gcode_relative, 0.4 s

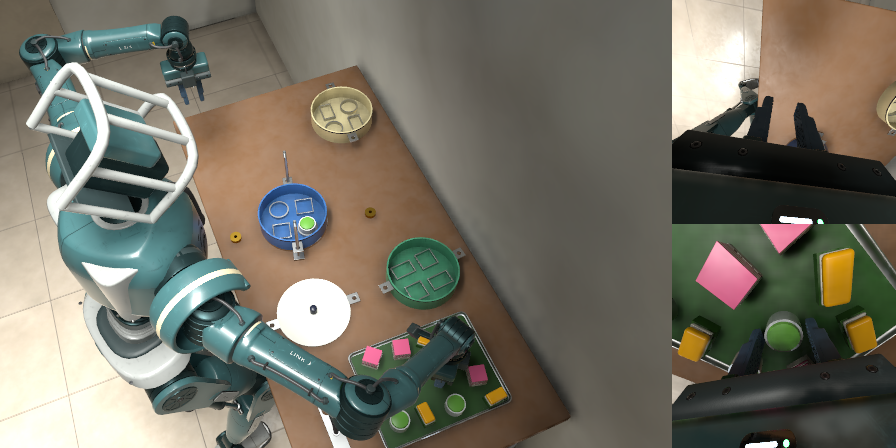R 429 -495 28, 0 0 -100, 83 56 0, 54. L 364 398 227, 0 0 -100, 94 -34 0, 28. Base. Camera -53 -742 1435, 32 42 -85, 78 -62 -1

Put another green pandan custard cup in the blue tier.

T1 G91 G1 X-0.1 Y0.2 Z-0.4 A0.0 B0.0 C0.0 S42.8
